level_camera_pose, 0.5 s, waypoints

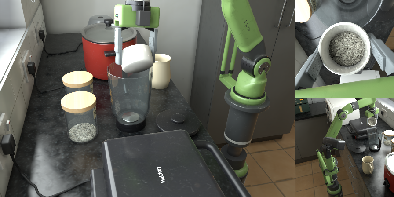R -27 287 678, -3 97 -22, 89 13 44, 87. Camera 547, 1 52 86, 100 -2 0
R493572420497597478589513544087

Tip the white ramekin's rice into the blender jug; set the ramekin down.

R492572423509582444591516538077
